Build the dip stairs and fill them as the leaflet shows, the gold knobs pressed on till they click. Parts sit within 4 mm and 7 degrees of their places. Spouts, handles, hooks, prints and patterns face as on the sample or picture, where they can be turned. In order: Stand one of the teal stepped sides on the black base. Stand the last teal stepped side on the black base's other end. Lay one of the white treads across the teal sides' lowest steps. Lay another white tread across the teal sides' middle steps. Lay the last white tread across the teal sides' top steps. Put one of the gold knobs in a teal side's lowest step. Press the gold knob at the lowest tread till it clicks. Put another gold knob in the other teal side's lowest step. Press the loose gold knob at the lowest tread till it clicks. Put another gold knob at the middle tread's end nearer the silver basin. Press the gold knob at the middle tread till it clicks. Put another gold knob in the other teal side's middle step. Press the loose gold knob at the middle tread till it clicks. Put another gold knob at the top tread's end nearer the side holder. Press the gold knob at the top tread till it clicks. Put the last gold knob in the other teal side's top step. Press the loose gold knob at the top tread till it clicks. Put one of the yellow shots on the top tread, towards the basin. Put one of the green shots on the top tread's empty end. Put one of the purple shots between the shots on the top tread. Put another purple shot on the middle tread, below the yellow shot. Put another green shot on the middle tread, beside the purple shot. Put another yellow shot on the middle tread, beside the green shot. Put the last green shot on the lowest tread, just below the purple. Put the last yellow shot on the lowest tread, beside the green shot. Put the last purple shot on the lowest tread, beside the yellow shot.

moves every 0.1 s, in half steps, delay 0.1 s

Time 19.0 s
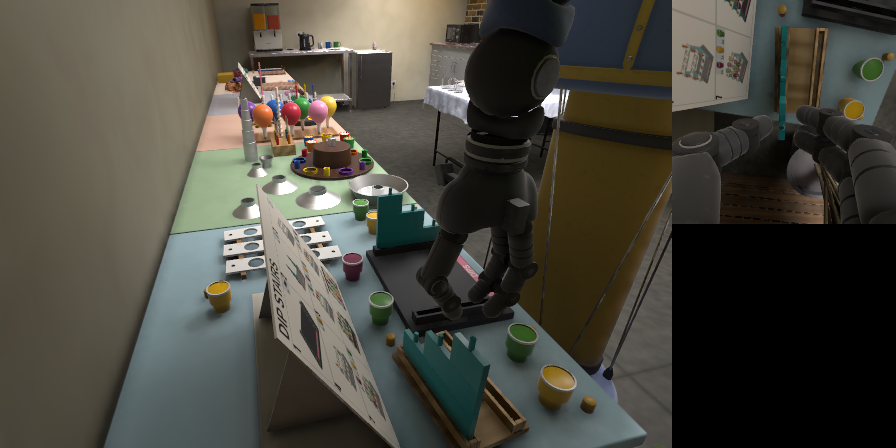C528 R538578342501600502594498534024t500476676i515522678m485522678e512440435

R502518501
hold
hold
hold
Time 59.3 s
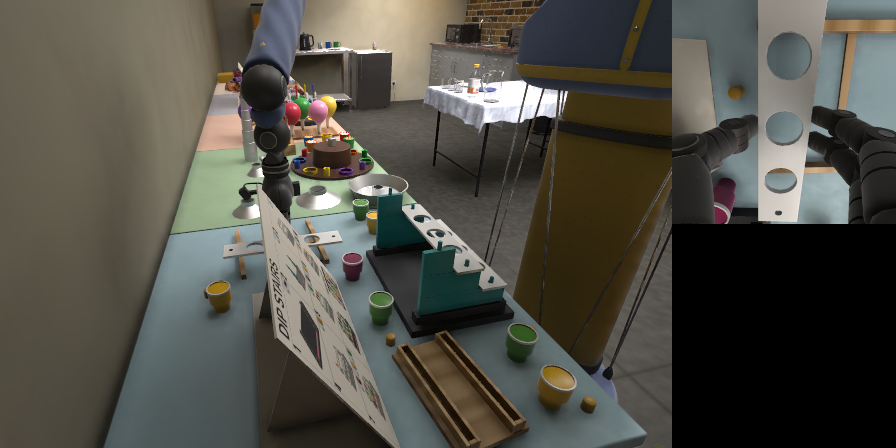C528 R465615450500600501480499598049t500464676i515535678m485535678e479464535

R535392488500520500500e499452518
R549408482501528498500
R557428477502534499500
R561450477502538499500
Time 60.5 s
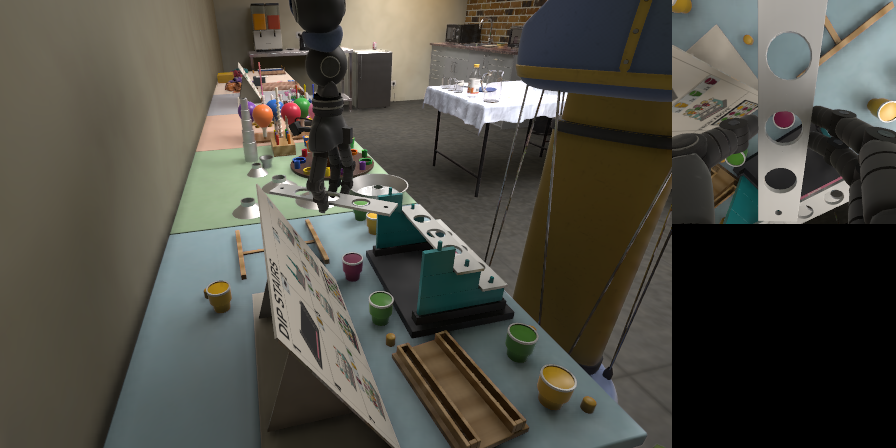C528 R496583439501600501547499588049t500464676i515535678m485535678e478453534

R563480479502536501500
R563480479500536500500
R561480477500538500500
R561482479501538498500
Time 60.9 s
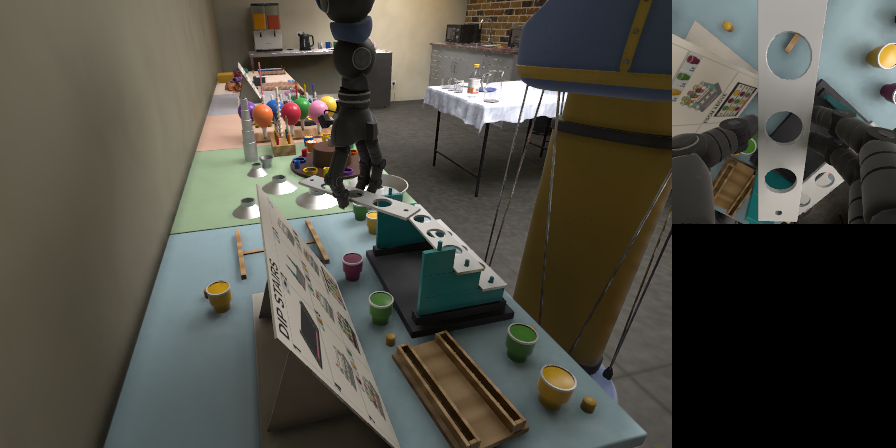C528 R509579434501600501568498573049t500464676i515535678m485535678e478454528

R563482477501536498500
R563482477500536500500
R563480479502536501500
R563480477502538499500
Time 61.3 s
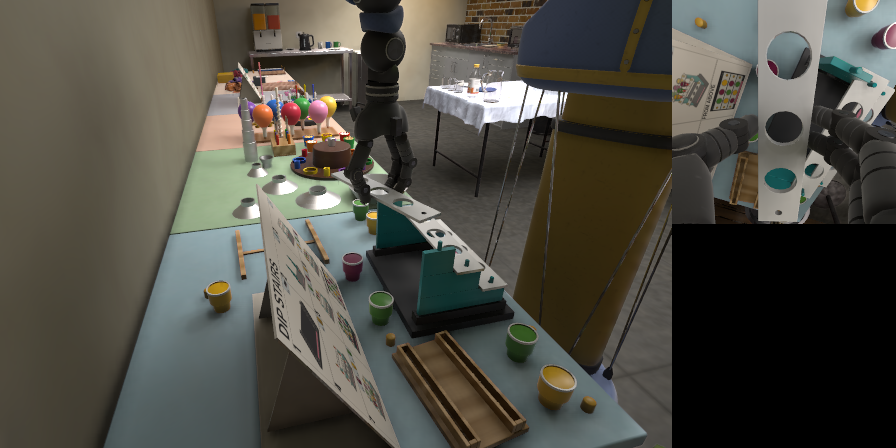C528 R521576430501600501586498552049t500464676i515535678m485535678e478455520

R561486479501536498500
R554510481500532500500
R542532486500526500500
R526538491e503478463
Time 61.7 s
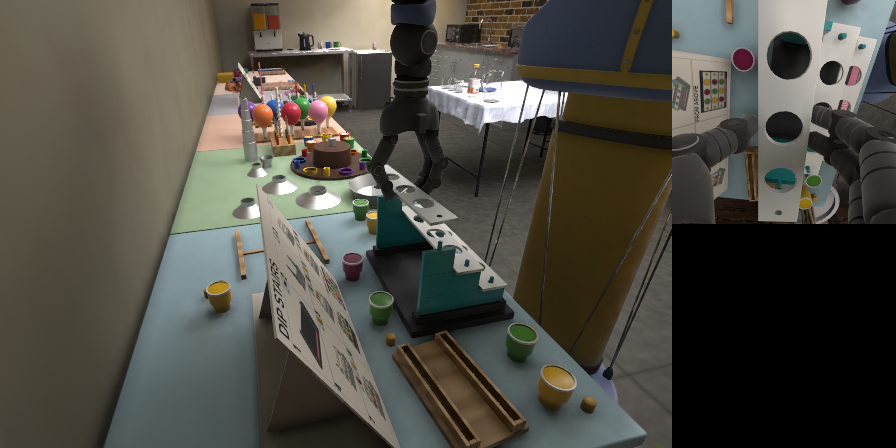C528 R533575425502600502596498528049t500464676i515535678m485535678e479457510

R509530497500504500500e503470476
R502512499e499484496
hold
hold
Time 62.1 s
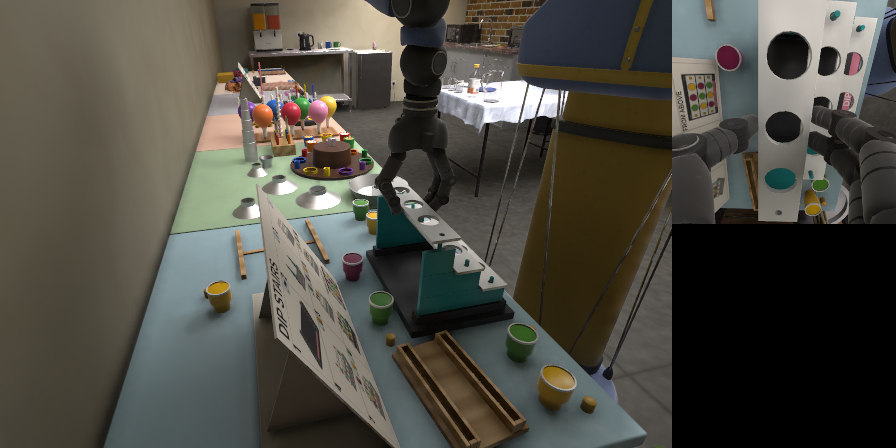C528 R536582424502600502598498522049t500464676i515535678m485535678e480455504

hold
R501504498
R499508498
R501508498
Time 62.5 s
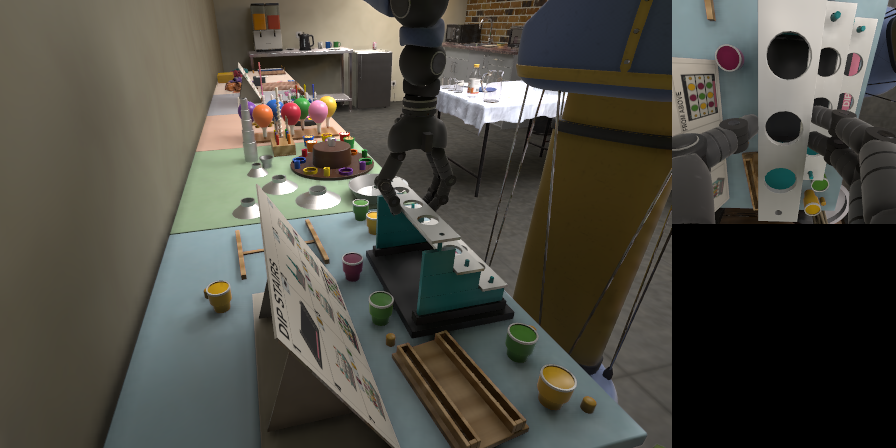C528 R536582424502600502598498522049t500464676i515535678m485535678e479455504

R502504499
hold
R504500501
R504502501
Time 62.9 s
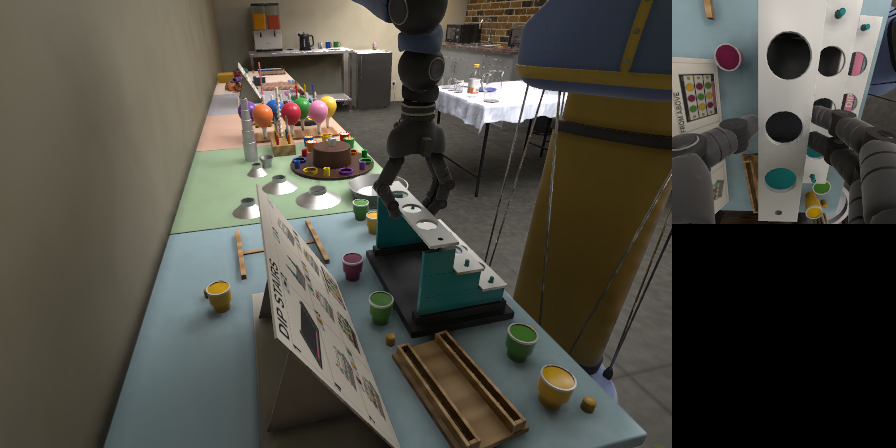C528 R536584424502600502597497522049t500464676i515535678m485535678e480456504

R502504499
R502508499
R502512501
R502514501
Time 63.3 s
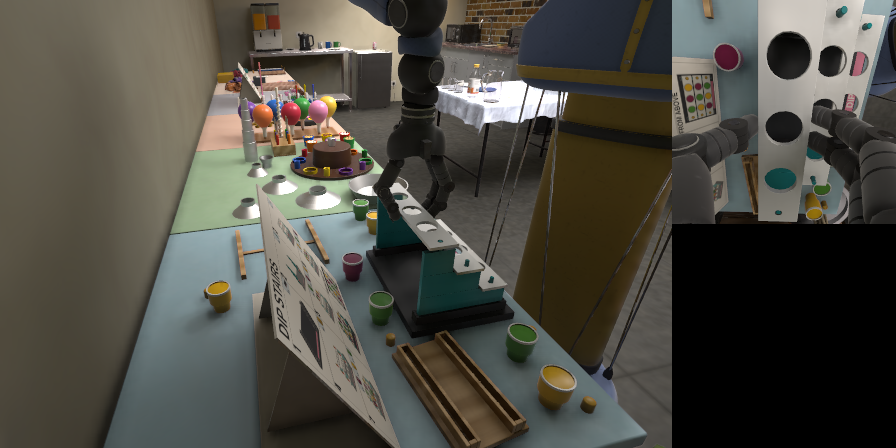C528 R536585424502600502598498522049t500464676i515535678m485535678e480457504

R502514501
hold
R504502499
hold
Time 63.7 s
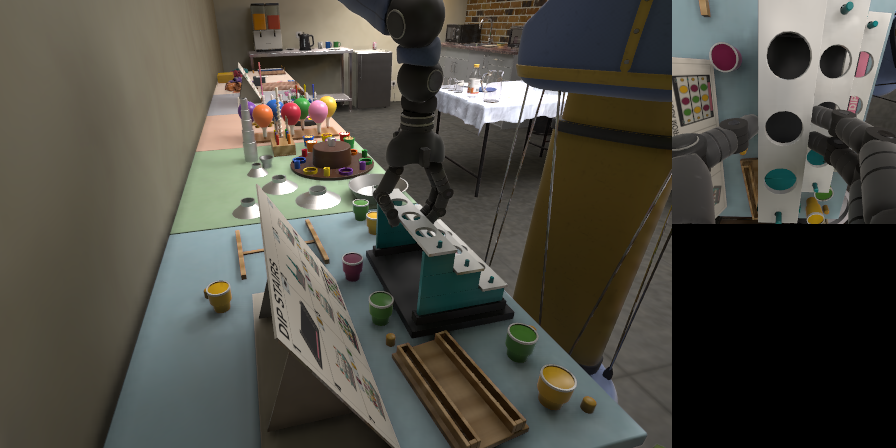C528 R536588424502600502598497522049t500464676i515535678m485535678e480459504

hold
R502496501t500508498i500493498m500494499
Rt500503500i500498500m500498500
Rt500499500i500501500m500501500
Rt500498500i500502500m500502500
Rt500497500i500503500m500503500
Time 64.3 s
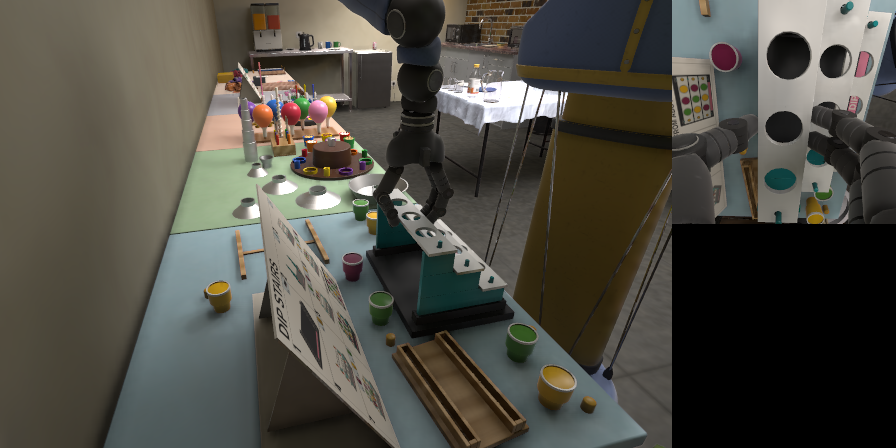C528 R536588424502600502598498522052t500462677i515536678m485536678e480459504

Rt500496500i500504500m500504500
Rt500496500i500504500
Rm500503500
R502496499
R502490499
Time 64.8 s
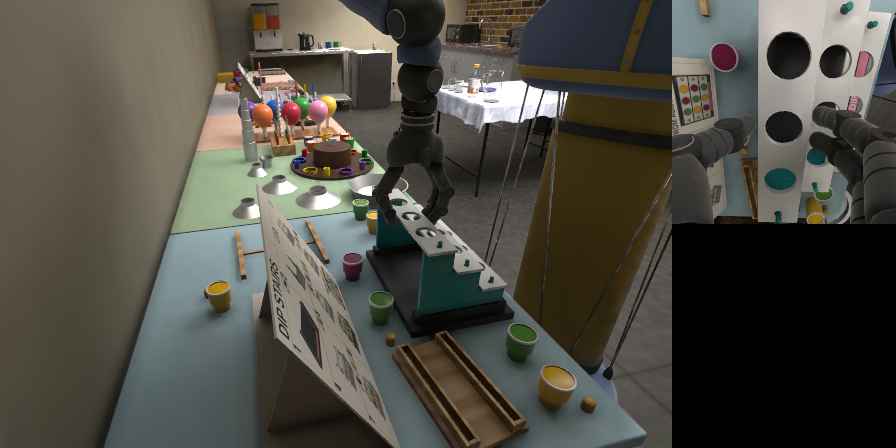C528 R536588424502600502598498522060t500458677i515541678m485540678e480459504

R504480499
R504468501
R504458501
R502448499
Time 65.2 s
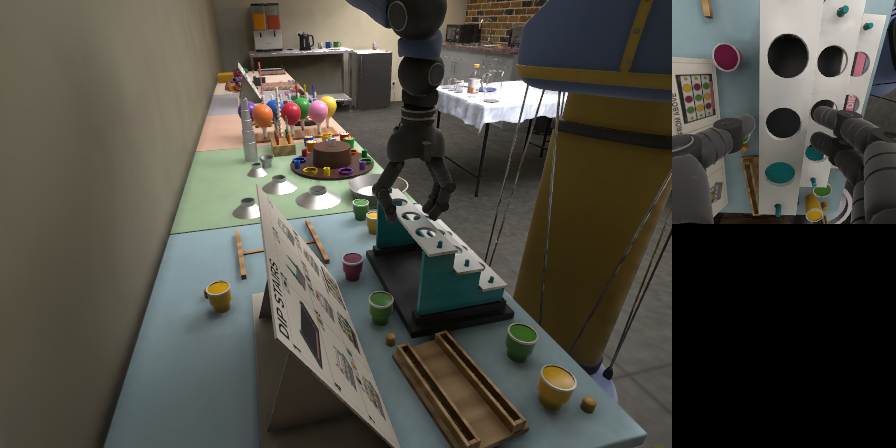C528 R536585424502600502597498522061t500457677i515541678m485541678e480457504

R502444499e499464510
R502454499e500470508
R504472499e497482510
R504486501
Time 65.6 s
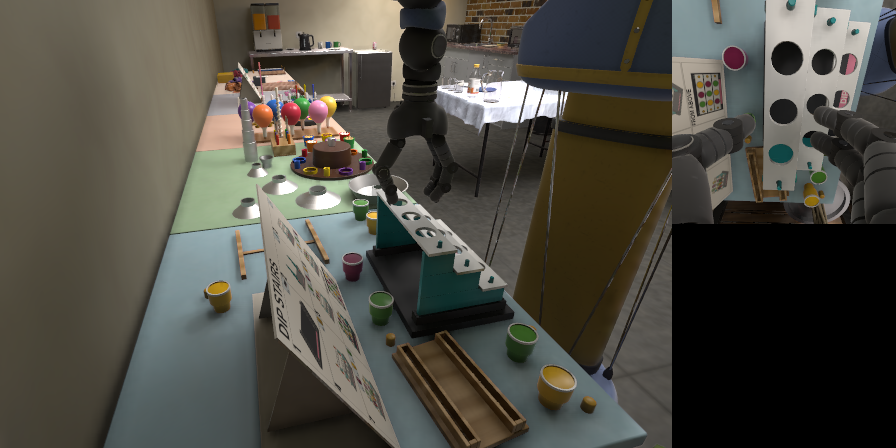C528 R536575424502600501598498522062t500457677i515541678m485541678e479450506

hold
hold
hold
B500501500
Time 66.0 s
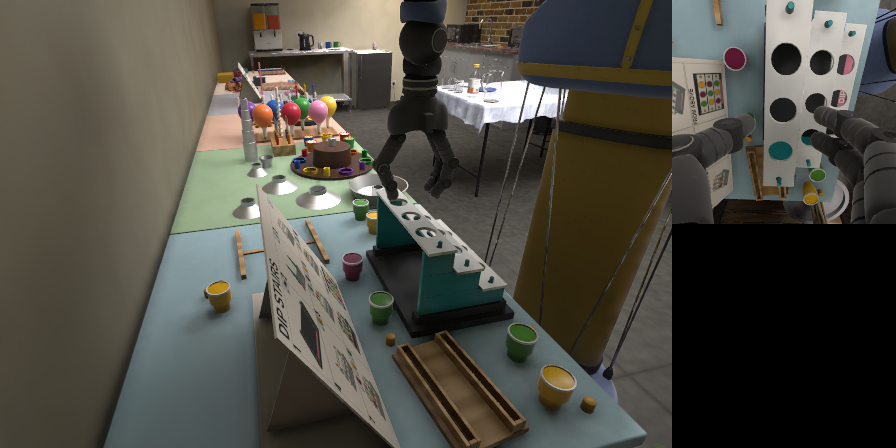C528 R536573424502600502598498522062t500457677i515541678m485541678e479449506

B497509501
B493523502
B490538503
B488546504
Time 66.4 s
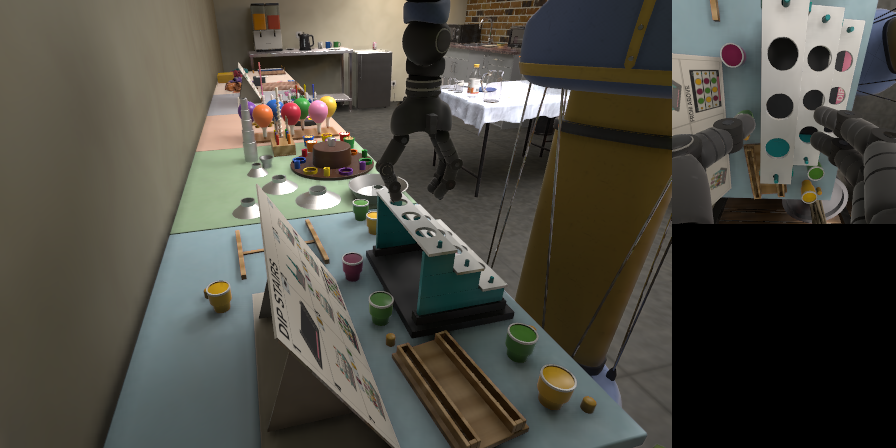C528 R539574422503600501597497522062t500457677i515541678m485541678e483449503

B487547504
B489540504
B493527502
hold
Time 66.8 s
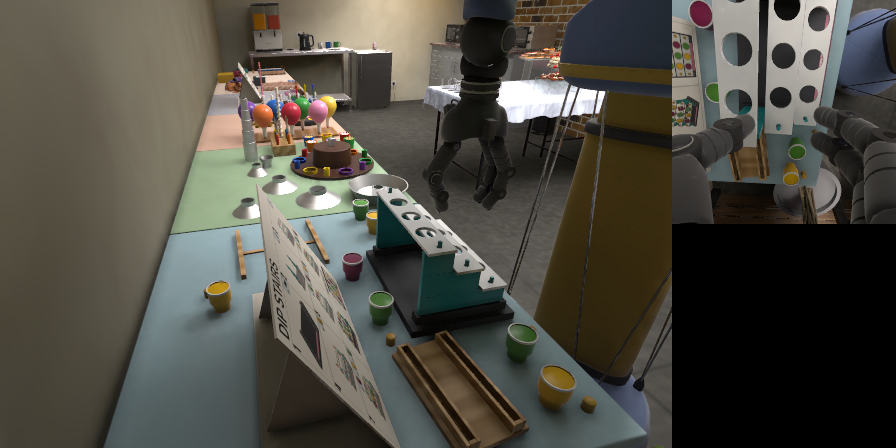C528 R558573408501600502597498524062t500457677i515541678m485541678e499449489

hold
hold
hold
hold
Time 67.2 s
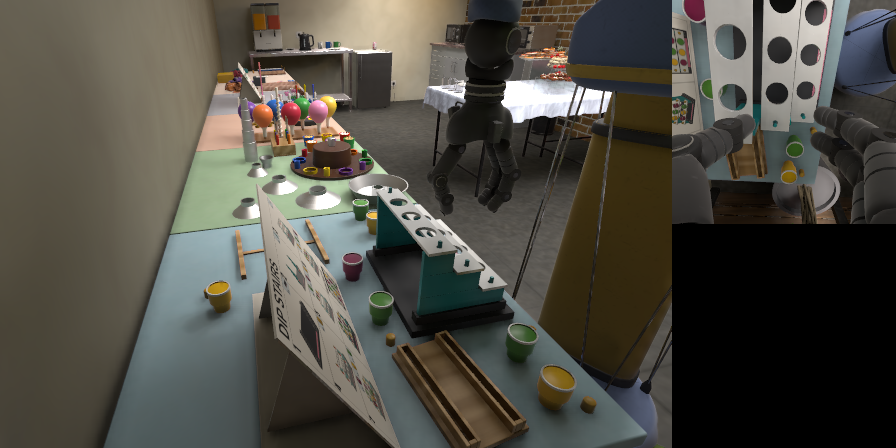C528 R557574408502600502597497523062t500457677i515541678m485541678e501449489

R510498507499504502500t500502500i500498500m500499500
R504504528500508500500t500510500i500490500m500490500
R499514558500516500500t500512500i500488500m500488500
R499518581500522500500t500512500i500488500m500488500
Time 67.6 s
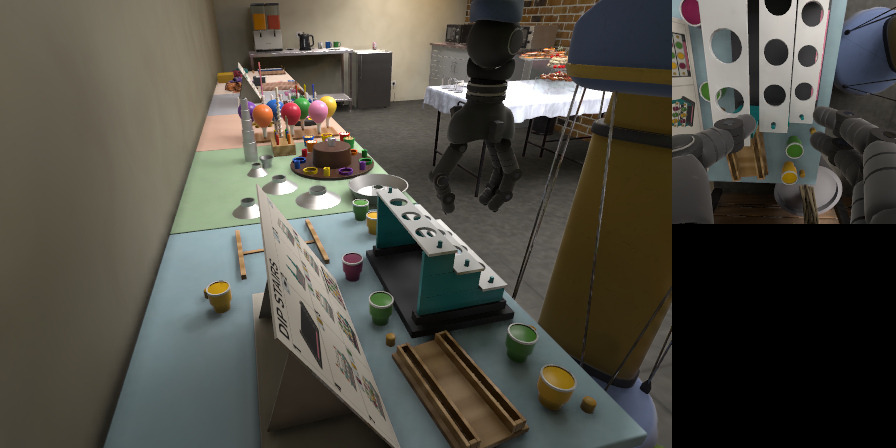C528 R559574410502600502598498521057t500460677i515539678m485539678e500450491

R502522599500526500500t500513500i500488500m500489500
R506524604502528501500t500501500i500499500m500500501e495520599
R508526605501530502500t500504499i500496499m500497500e498518602
R506524604501532502500t500504500i500496500m500497500e504522610
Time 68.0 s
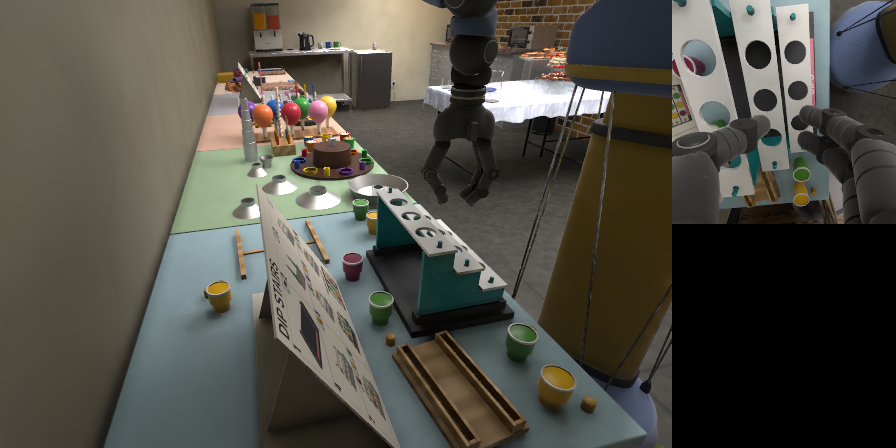C528 R558580432502600501600498500031t500473677i515526678m485527678e499455514

R503524607502532501500m500495500e510520620
R502526611500530500500i500496500m500495500
R504526610500530500500t500502499m500498499
R505526608502530501500t500501500m500498500
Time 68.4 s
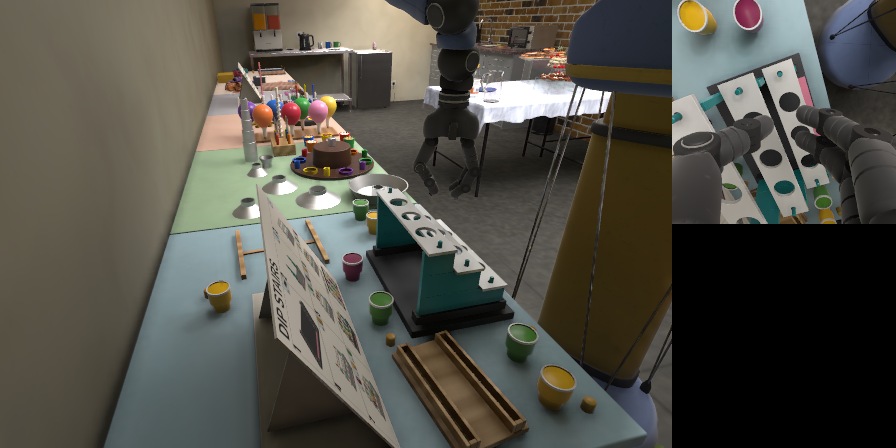C528 R558585452502600501598499480022t500478677i515522678m485523678e501458533

R505524608502530501500
R505524608499530502500t500499500e548508638
R504524610499532502500m500499500
R505526608502532501500
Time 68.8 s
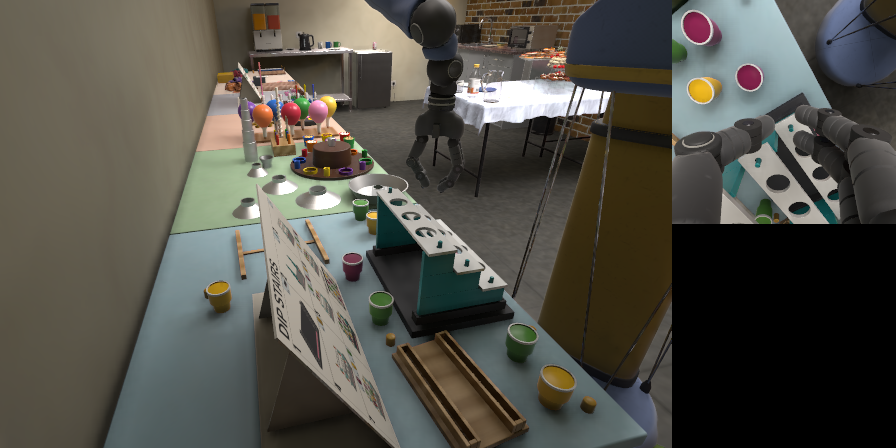C528 R559591478501600500590499456020t500478676i515521678m485521678e512462567

R505526608502530501500
R503526607500530500500
R503528607499530502500
R504534604499528502500
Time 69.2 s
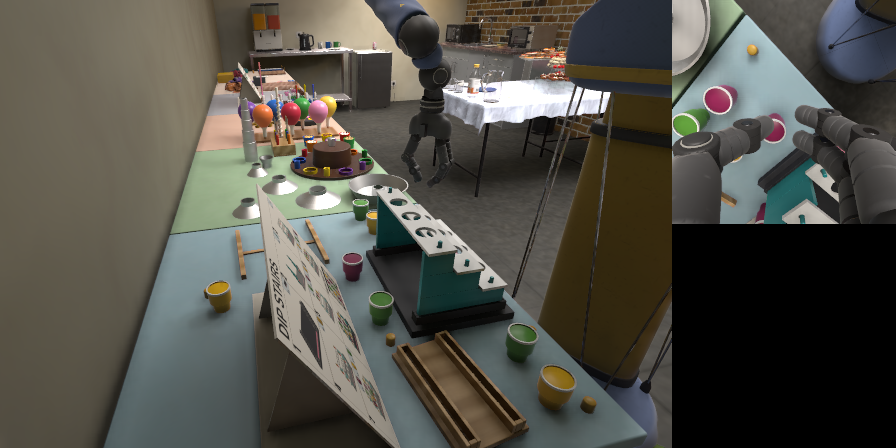C528 R559596498502600501579499439021t500478676i515521678m485521678e523463588

R504550589500526500500
R503564572500520500500
R500576550502514501500
R501576532501510502500
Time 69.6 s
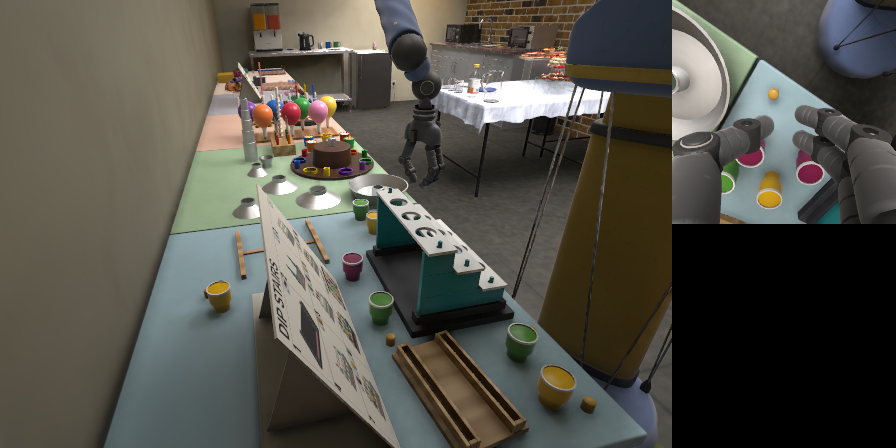C528 R560607517501600500567499426021t500478676i515521678m485521678e538462606

R502558513499504502500
R505536506
R504514501
R504502499
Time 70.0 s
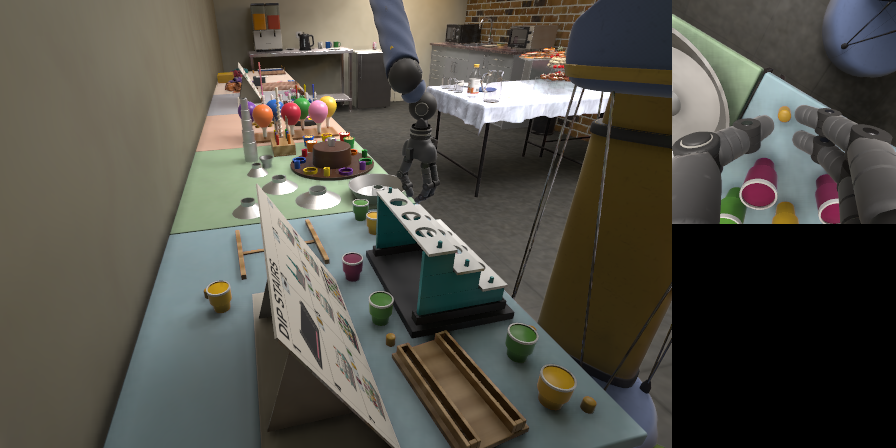C528 R559620522501600501564500423021t500478676i515521678m485521678e536465604

hold
hold
hold
hold
hold
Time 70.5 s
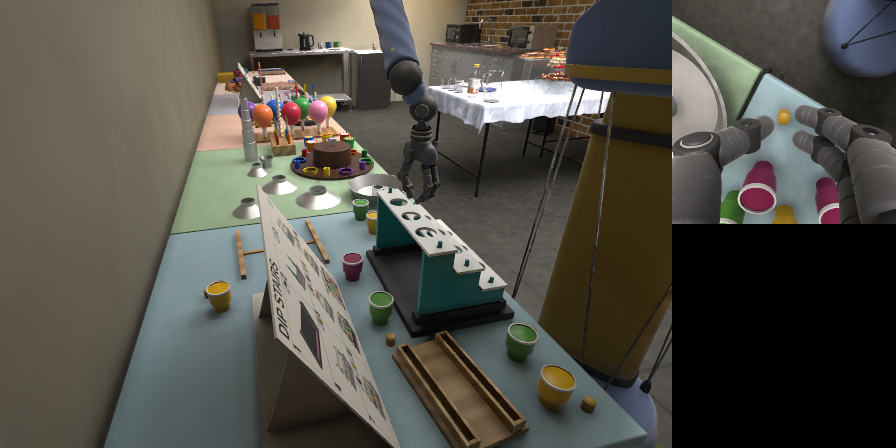C528 R560621522501600501564500423021t500478676i515521678m485521678e536465604

R501496498
hold
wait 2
R499506502
R499514504498502499500
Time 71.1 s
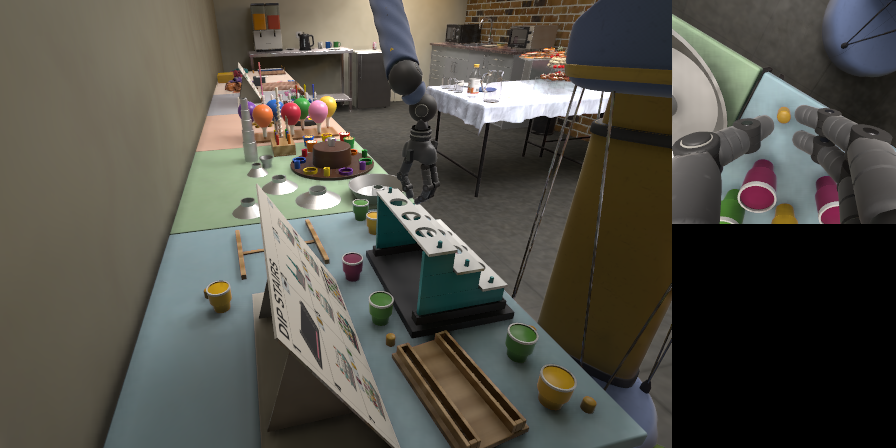C528 R559621521501600501564500423021t500478676i515521678m485521678e536465604

R499522504
R501528502500500500500
R502526501
R501518498t500503500i500496500m500496500e499512498
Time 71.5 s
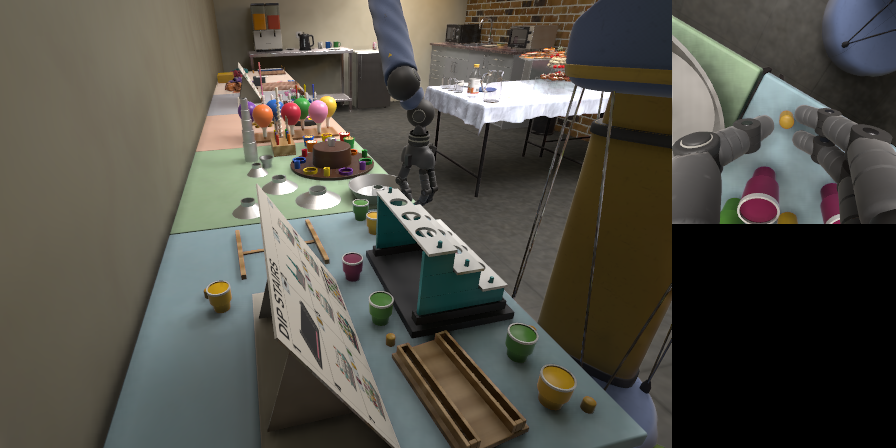C528 R559626522501600500563499422021t500478676i515521678m485521678e535467602

R502508499t500504500i500495500m500495500
R504504501t500504500m500495500
Rt500504500i500495500m500495500
Rt500504500i500495500m500495500
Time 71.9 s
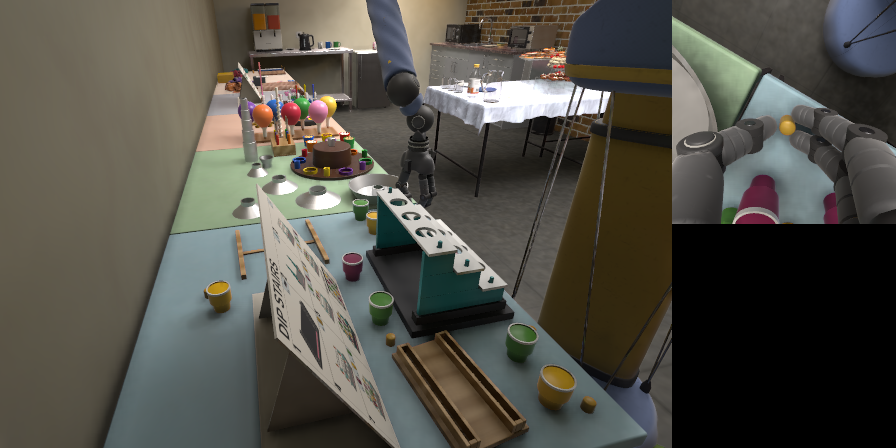C528 R559629522501600500563500423013t500481676i515517678m485517678e534469601

Rt500504500i500495500m500495500
Rt500499500i500495500m500499500
Rt500502499i500499499m500498499
Rt500505498i500497498m500496498
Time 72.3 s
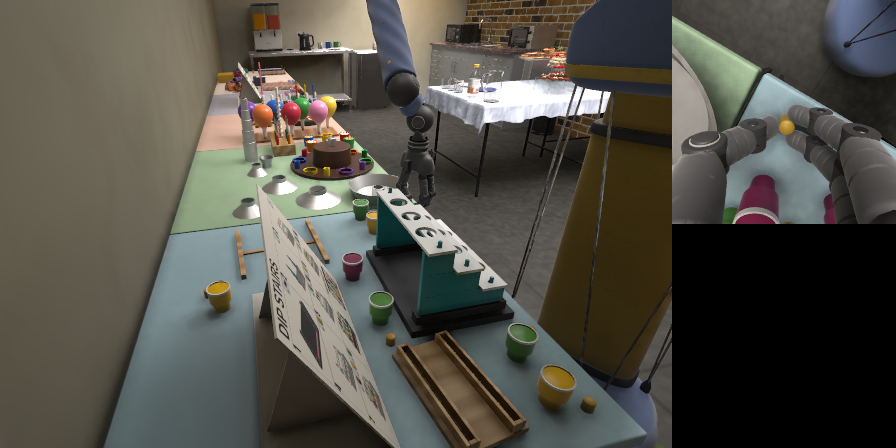C528 R558629522501600500563500423007t500483677i515513679m485513679e534469601

Rt500508497i500497498m500495498
hold
Ri500495498
R504498501m500495498
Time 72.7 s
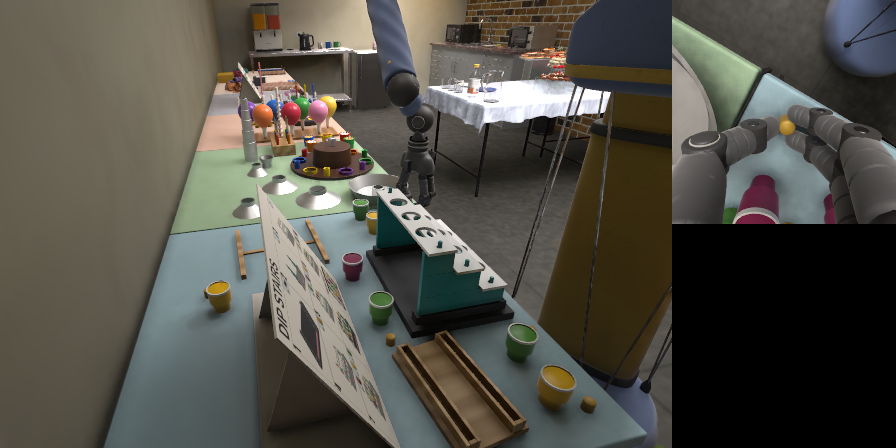C528 R558629522501600500563500423006t500485676i515513678m485512678e534469601

hold
hold
Rt500506498
hold
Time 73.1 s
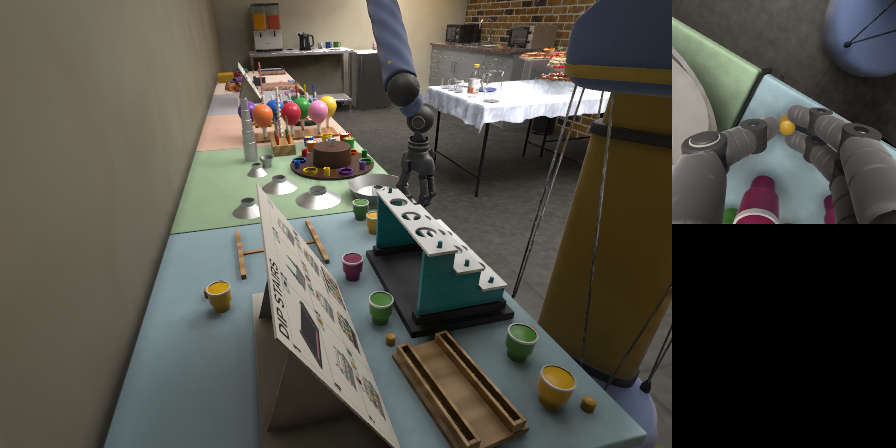C528 R559629522501600500563500423005t500485676i515512678m485512678e534469601

R502490499
R502480499
R501460498
R496436499
R481420494
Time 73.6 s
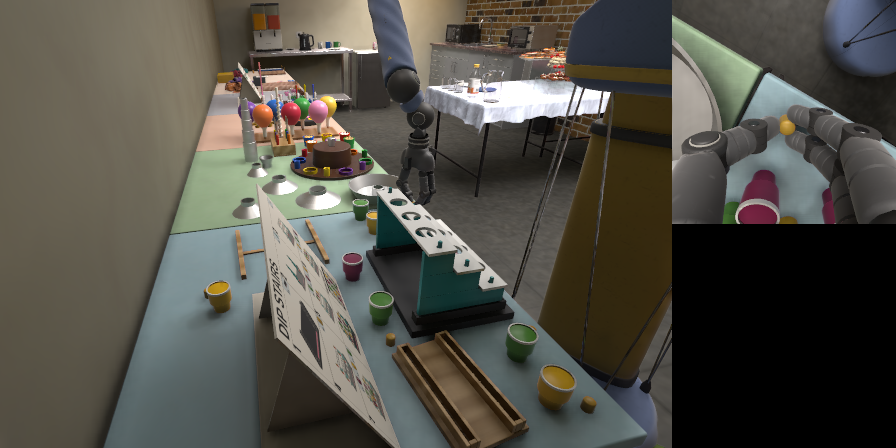C528 R558625522501600500563499423005t500485676i515512678m485512678e536467603

R458416487500502500500
R435428480500504500500
R413452476500506500500
R405472463500506500500
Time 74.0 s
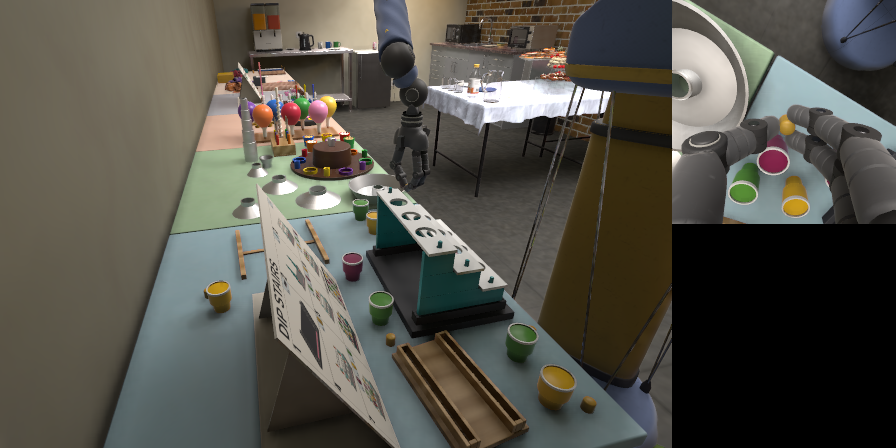C528 R550609520501600499562499422005t500485676i515512678m485512678e541461610

R409478449502508501500
R432474429502512501500
R464468412500516500500e445510433
R502466404500516500500e444508431
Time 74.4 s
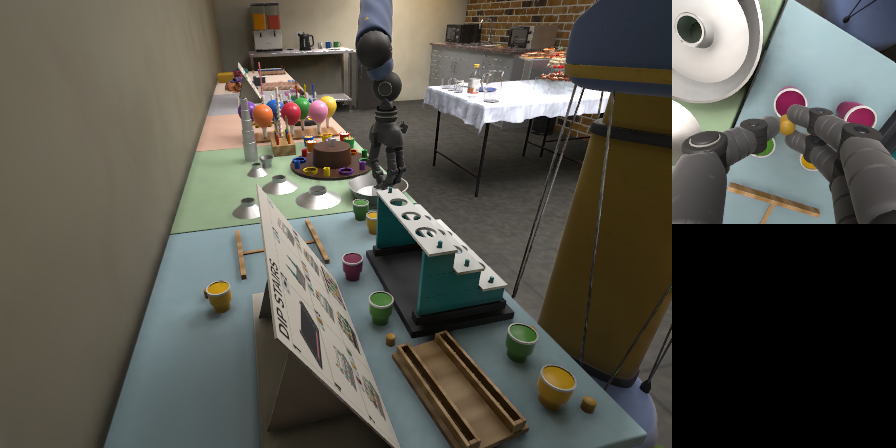C528 R532604510501600500557499418005t500485676i515512678m485512678e535462603

R529466404499516502500e445506427
R552470411499516502500
R560470414500514500500
R567470416501514498500
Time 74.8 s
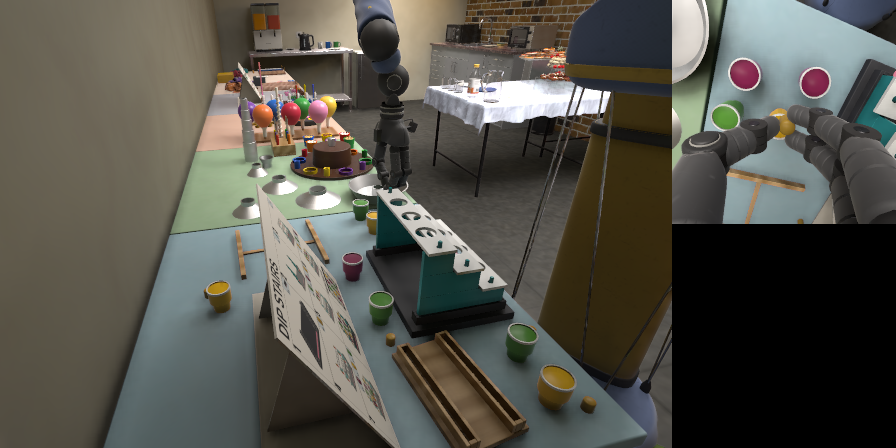C528 R535598490501600499547499412005t500485676i515512678m485512678e523464587

R571472417500514500500
R570478419500514500500e453514406
R570490421498514499500e459518400
R560514432498512499500e469526409
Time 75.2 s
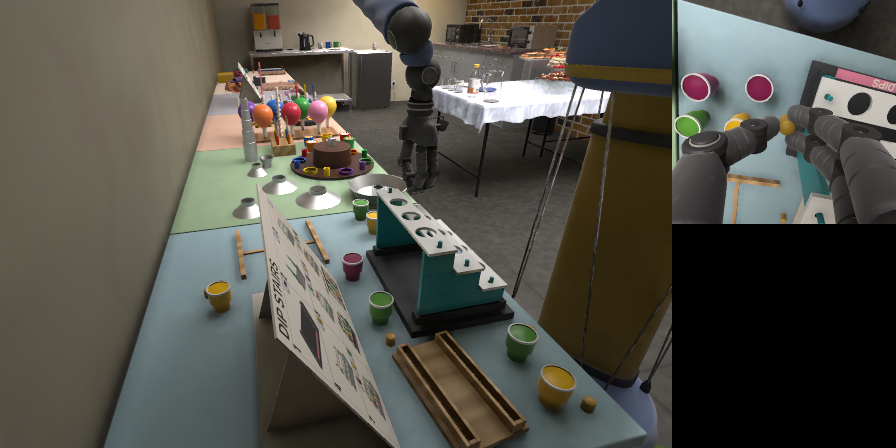C528 R549593473501600499538499407005t500485676i515512678m485512678e512468566

R543546454e482538434
R524554476501504498500
R511544491
R504524499
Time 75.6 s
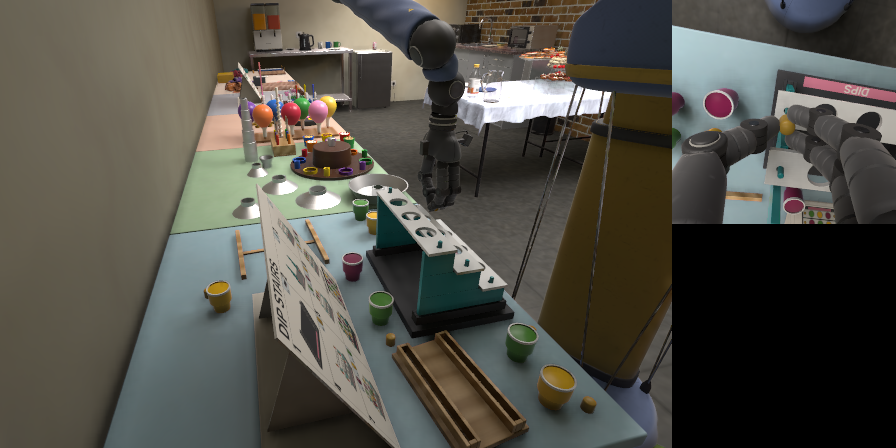C528 R558600462501600499532499405005t500485676i515512678m485512678e506475549

hold
hold
hold
hold
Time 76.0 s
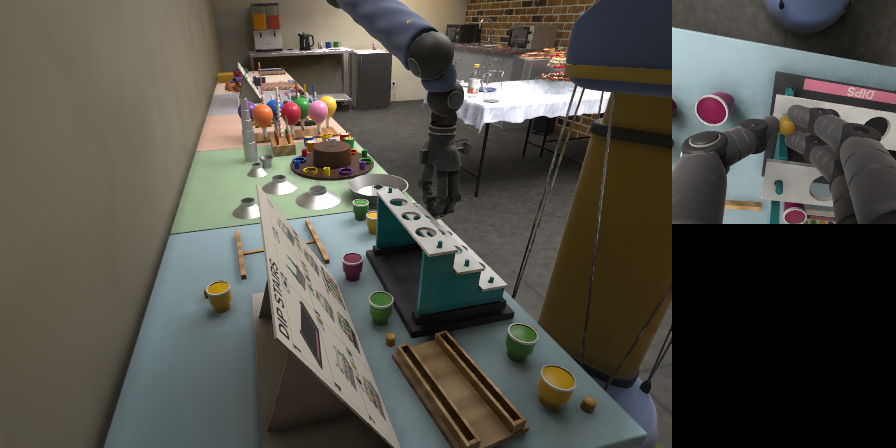C528 R558603462502600499531499405005t500485676i515512678m485512678e507477548

R502502499
R501506498
R501508498
R502508499
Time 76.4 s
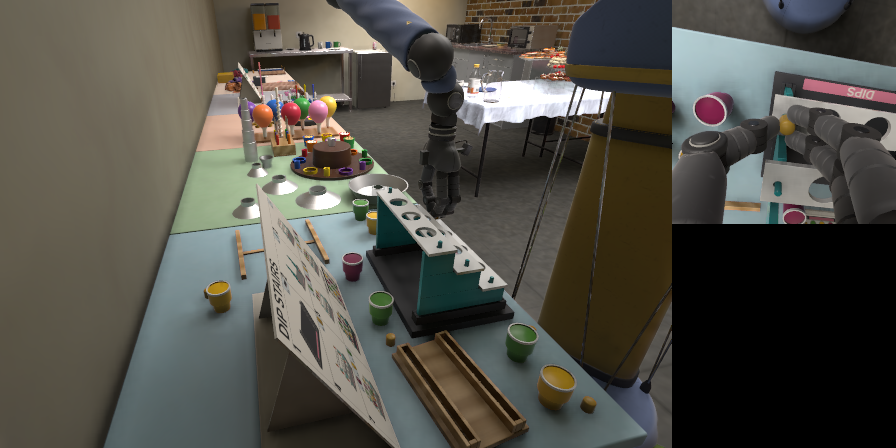C528 R558604462502600499532499405005t500485676i515512678m485512678e507477548

R504510499
R502512501
R502508501
hold
